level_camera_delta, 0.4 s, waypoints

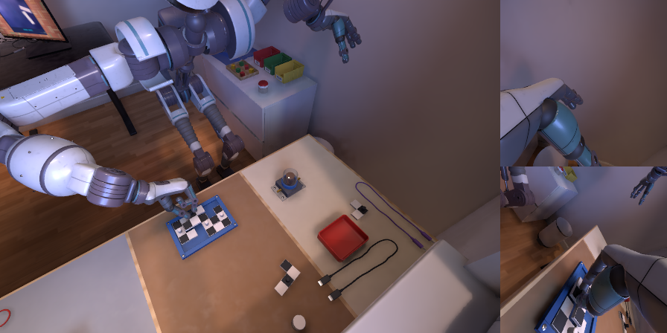R -220 674 358, 34 90 -26, 72 -7 69, 0, tips 21 45 153, 24 73 154, 9 55 80. L 344 399 844, 58 75 -33, -50 0 -87, 119, tips 21 14 152, 30 -130 154, 6 -130 154. Base. Camera 720, -3 78 62, 100 3 0

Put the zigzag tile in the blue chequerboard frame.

R500508500t501506498i501495499m500499501 B500500500
